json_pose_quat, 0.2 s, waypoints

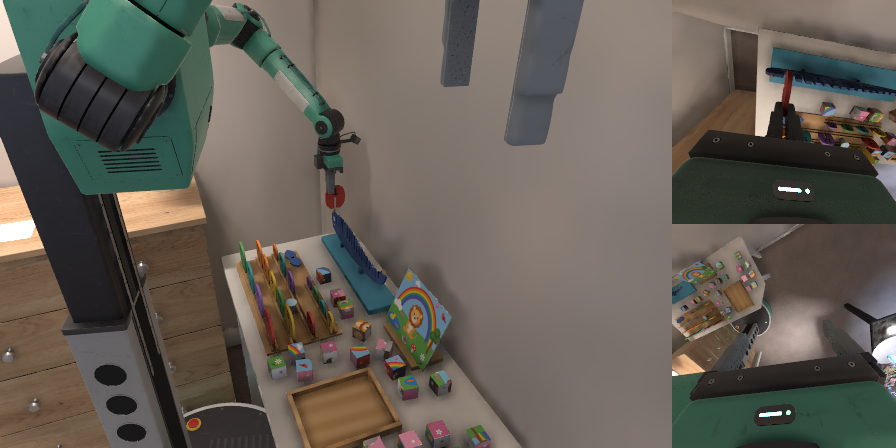R 420 -549 800, 0 0 -100, 0 -100 0, 110. L 406 478 216, -1 0 -100, 23 -97 0, 5. Base. Camera 292 -847 889, 8 85 -52, 99 -11 -2
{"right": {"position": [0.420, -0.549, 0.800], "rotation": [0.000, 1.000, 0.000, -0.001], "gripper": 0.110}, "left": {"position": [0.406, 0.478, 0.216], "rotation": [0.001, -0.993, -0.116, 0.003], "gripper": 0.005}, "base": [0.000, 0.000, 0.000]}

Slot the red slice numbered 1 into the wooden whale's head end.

{"right": {"position": [0.420, -0.550, 0.800]}, "left": {"position": [0.407, 0.482, 0.203], "rotation": [0.000, -0.992, -0.124, 0.001], "gripper": 0.000}, "base": [0.000, 0.000, -0.001]}
